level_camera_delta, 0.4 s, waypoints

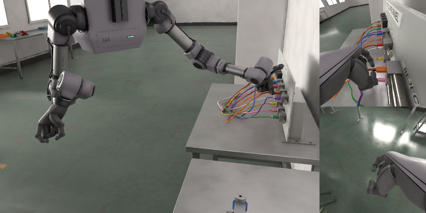R -402 493 981, 22 84 -49, -93 33 14, 12, tips 15 28 108, 23 65 109, 5 43 74, -11 40 66, -27 38 60. L 571 530 1532, 43 90 -3, 9 -8 -99, 4, tips 16 -32 108, 22 -60 109, 5 -43 69, -11 -40 62, -27 -38 57. Base. Camera 710, -1 35 94, 100 4 0

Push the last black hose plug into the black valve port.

R500500500 L476468505500500500507t500505500i501495500m500500505r500501504l500500503 B500500500
